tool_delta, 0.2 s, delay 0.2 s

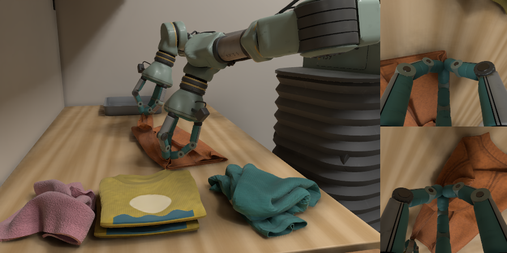R -135 211 1034, -37 92 -15, 89 39 25, 0, tips 0 -9 143, 7 2 141, -8 3 142. L -49 256 764, -34 93 -14, -55 -32 -77, 0, tips 0 9 143, 5 -5 141, -6 -3 141. Base. Camera 289, 0 24 97, 100 0 0

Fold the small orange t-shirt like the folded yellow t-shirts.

R505546510512499494522t500522485i475487478m527485477 L507487499491495507522t500478486i477516479m526515477 B500500500
